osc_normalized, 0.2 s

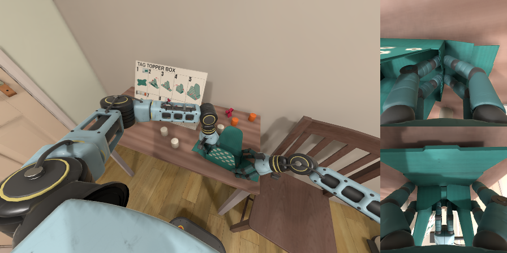R 458 -44 28, 4 70 -71, -100 6 0, 91, tips 19 -53 132, 19 54 132, -19 54 131, -19 -53 131. L 467 106 24, -1 -16 -99, 6 99 -16, 0, tips 19 6 130, 19 -7 130, -19 -7 131, -19 6 130. Base. Head 27 48. Camera 124 36 568, 59 31 -74, 46 -89 0

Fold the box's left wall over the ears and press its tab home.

[0.000, 0.007, 0.005, -0.027, -0.003, 0.000, -0.57, 0.000, -0.004, 0.001, 0.000, -0.015, 0.008, 0.000, -0.014, 0.007, 0.000, 0.014, 0.007, 0.000, 0.000, 0.000, 0.000, 0.000, 0.000, 1.00, 0.000, 0.000, 0.000, 0.000, 0.000, 0.000, 0.000, 0.000, 0.000, 0.000, 0.000, 0.000, 0.000, 0.000, 0.000, 0.000, 0.000]
